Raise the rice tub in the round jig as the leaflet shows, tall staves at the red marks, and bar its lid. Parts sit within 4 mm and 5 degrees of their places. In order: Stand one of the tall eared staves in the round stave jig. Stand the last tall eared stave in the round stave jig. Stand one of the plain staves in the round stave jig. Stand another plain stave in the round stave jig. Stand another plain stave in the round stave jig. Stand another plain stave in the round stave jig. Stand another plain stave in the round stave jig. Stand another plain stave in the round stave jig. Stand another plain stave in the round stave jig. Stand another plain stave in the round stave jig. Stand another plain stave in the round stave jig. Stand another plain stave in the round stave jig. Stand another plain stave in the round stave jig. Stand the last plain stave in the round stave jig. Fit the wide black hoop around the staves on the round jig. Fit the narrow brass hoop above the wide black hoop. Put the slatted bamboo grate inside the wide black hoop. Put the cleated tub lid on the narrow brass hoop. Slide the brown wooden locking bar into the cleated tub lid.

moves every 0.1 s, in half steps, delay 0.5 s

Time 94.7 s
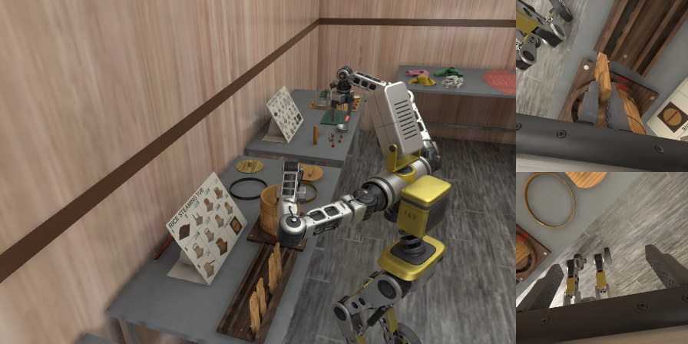C529 R595679698500600500577500564110e654646662 L525730575500600499400500506010e513689506

L537502594500474500500e510480603
L515504577502484501500
L493506558
L479508545502498499500
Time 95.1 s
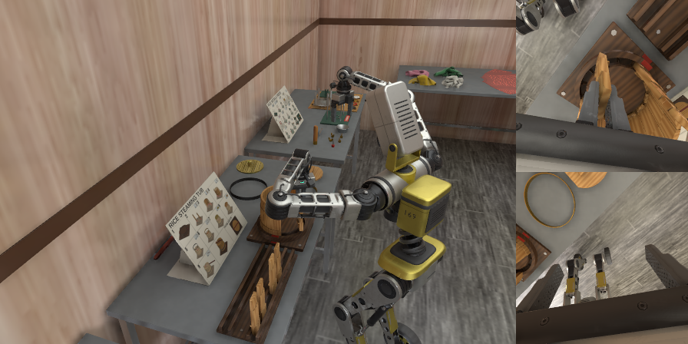C529 R595679698500600500577500564110e654646662 L537730599500600500402500481010e508684534

L479508529
L487504514
hold
hold
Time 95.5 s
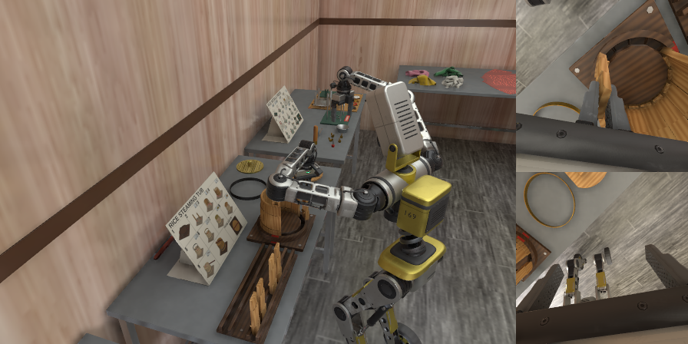C529 R595679698500600500577500564110e654647662 L541731616500600499405500469010e510682552

hold
L498502499
L496504499
L494508500
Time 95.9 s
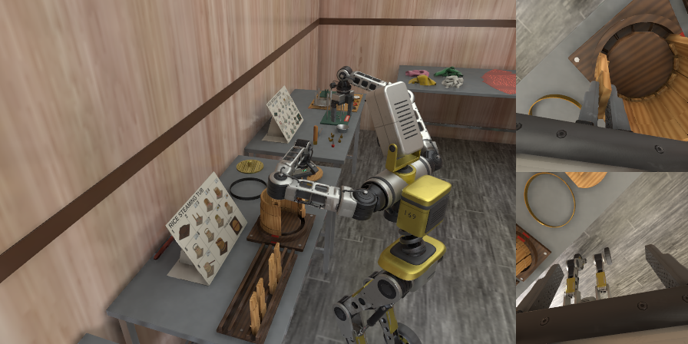C529 R595679698500600500577500564110e654647662 L539732620500600500405500468010e510683554

L494510500
L498512499
L500512500
L500512500
L500510500
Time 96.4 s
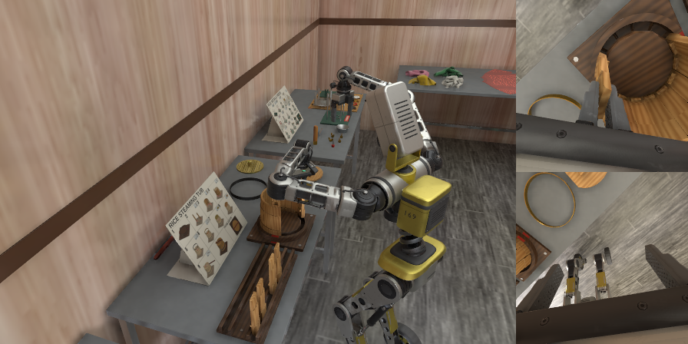C529 R595679698500600500577500564110e654647662 L538733620500600500405500468010e510683554

L500512500
L500512500
L500512500
L502510499
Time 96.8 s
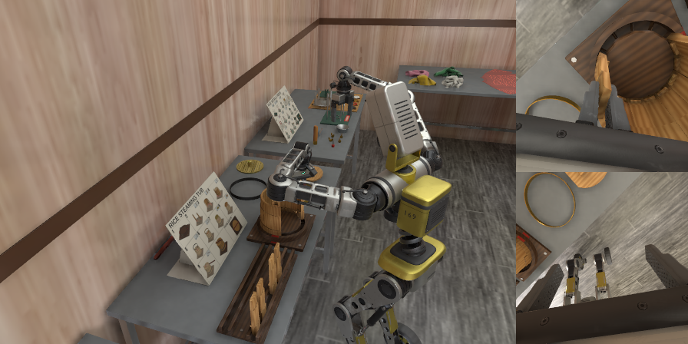C529 R595679698500600500577500564110e654647662 L537735620500600500405500468010e510684554

L502512499
L500512500
L500508500
L500504500
